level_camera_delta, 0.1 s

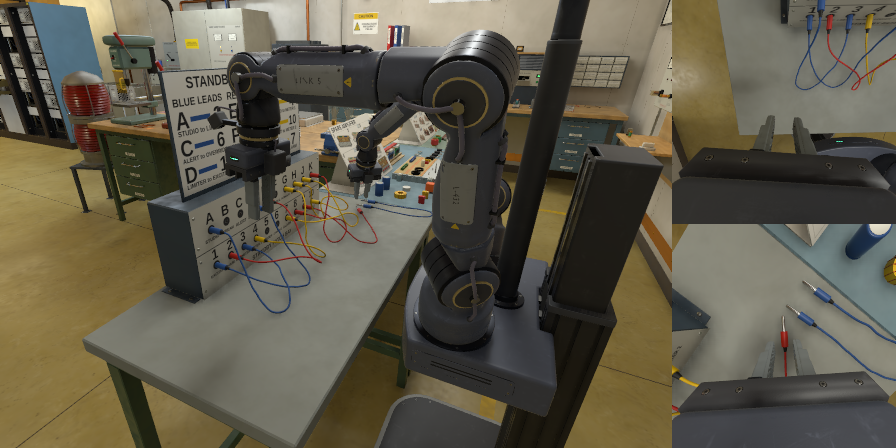R 94 470 1243, -7 96 25, 96 -1 29, 25. L -133 259 609, -6 100 4, 53 0 85, 26. Base. Camera 544, 0 43 90, 100 -1 0

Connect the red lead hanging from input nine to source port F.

R498513499501503501500 L504490448498502497500 B500500500
